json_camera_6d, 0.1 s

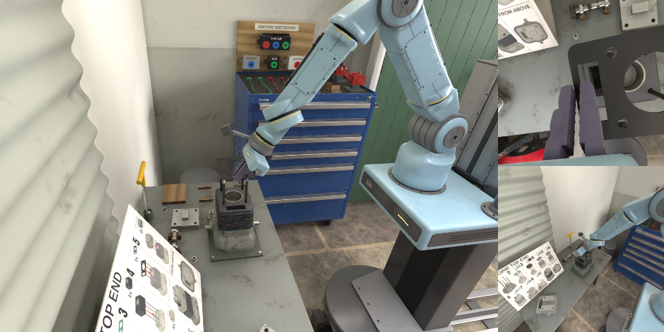R -29 21 777, -58 75 32, -18 -50 85, 6. Camera 691, 5 -86 -51
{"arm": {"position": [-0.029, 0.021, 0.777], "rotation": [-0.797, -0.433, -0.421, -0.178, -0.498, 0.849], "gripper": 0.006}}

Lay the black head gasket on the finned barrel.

{"arm": {"position": [-0.029, 0.027, 0.780], "rotation": [-0.797, -0.434, -0.420, -0.176, -0.499, 0.849], "gripper": 0.000}}
